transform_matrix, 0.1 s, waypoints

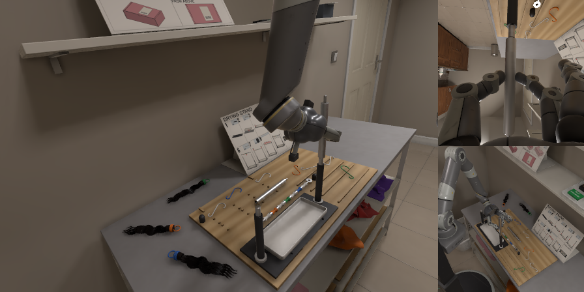R 394 -166 289, -25 -81 -53, 95 -30 1, 16, tips 0 -22 176, 30 94 177, 0 17 178, -30 95 177. Base. Camera 314 541 588, 49 -76 -42, -86 -49 -12
matrix: 0.165 0.954 -0.252 0.394 0.503 -0.301 -0.810 -0.166 -0.848 0.007 -0.529 0.289; gripper: 0.016; thumb: 0.000 -0.022 0.176; index: 0.030 0.094 0.177; middle: 0.000 0.017 0.178; ring: -0.030 0.095 0.177
base: 0.000 0.000 0.000

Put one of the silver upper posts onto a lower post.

matrix: 0.156 0.956 -0.247 0.394 0.511 -0.292 -0.809 -0.166 -0.845 0.000 -0.534 0.283; gripper: 0.001; thumb: 0.000 -0.012 0.172; index: 0.030 0.096 0.176; middle: 0.000 0.002 0.172; ring: -0.030 0.094 0.176
